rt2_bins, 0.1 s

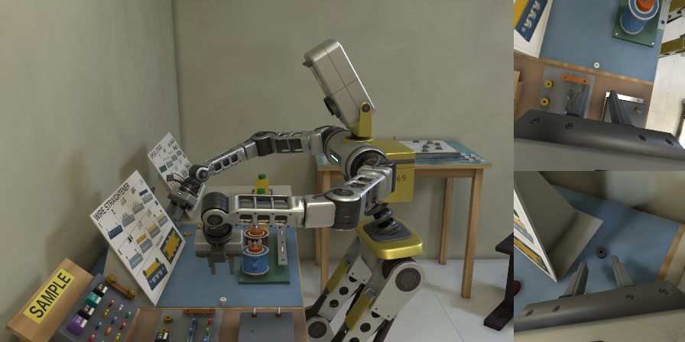R 664 -212 53, 59 37 -72, 53 -85 0, 43. L 501 380 147, -7 -41 -91, -99 17 0, 35. Base. Camera 555 1540 733, -12 -95 -28, -99 13 -2

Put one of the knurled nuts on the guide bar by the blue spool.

0 129 128 126 128 128 128 156 128 128 128 128 128 128 174 128 128 128
